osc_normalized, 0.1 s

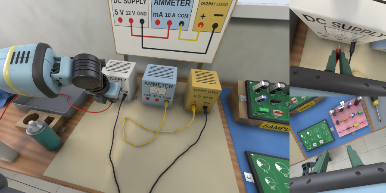R 303 -510 1065, 25 -4 -97, -15 -99 0, 49. L 553 238 853, 43 1 -90, 2 -100 0, 11. Base. Head 14 44. Camera 219 20 1232, 70 17 -69, 24 -97 0

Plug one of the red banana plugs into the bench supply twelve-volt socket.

[0.000, 0.000, 0.000, 0.000, 0.000, 0.000, 0.11, 0.005, 0.005, -0.003, 0.000, 0.000, 0.000, 1.00, 0.000, 0.000, 0.000, 0.000, 0.000]
